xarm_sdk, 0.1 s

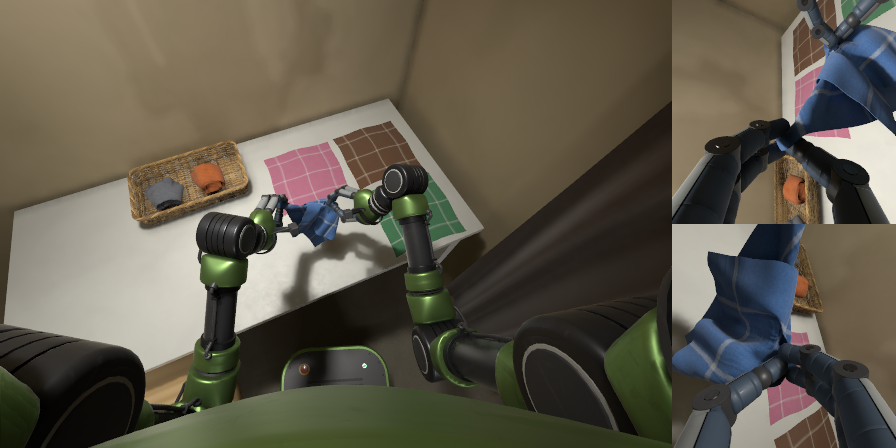R 526 -18 1036, 47 71 -52, 67 10 74, 0, tips 0 -5 143, 12 4 145, -12 7 146. L 485 113 1111, 87 -22 -44, -46 -7 -88, 0, tips 0 4 146, 12 -4 147, -12 -4 147. Base. Head -3 62. Camera 97 -3 1724, 47 -2 -88, -5 -100 0
right.set_servo_cartesian([526.1, -18.2, 1036.0, 125.0, -25.5, 129.8])
right.set_gripper_position(0)
right.move_thumb(0.0, -5.3, 143.3)
right.move_index(11.5, 3.8, 144.9)
right.move_middle(-11.5, 7.5, 146.0)
left.set_servo_cartesian([485.0, 113.3, 1111.0, -116.5, -9.4, -99.7])
left.set_gripper_position(0)
left.move_thumb(0.0, 4.3, 145.6)
left.move_index(11.5, -3.6, 147.3)
left.move_middle(-11.5, -3.8, 147.4)
base.move(0.0, 0.0, 0.0)
head.move(-3.0, 62.0)

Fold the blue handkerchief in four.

right.set_servo_cartesian([526.2, -18.1, 1047.4, 125.0, -25.5, 129.8])
right.move_thumb(0.0, -2.6, 142.2)
right.move_index(11.5, 2.0, 144.1)
right.move_middle(-11.5, 3.5, 143.8)
left.set_servo_cartesian([484.2, 112.9, 1122.9, -116.5, -9.4, -99.8])
left.move_thumb(0.0, -13.3, 136.4)
left.move_index(11.5, 9.8, 140.7)
left.move_middle(-11.5, 10.4, 140.6)
base.move(-0.1, 0.0, 0.0)
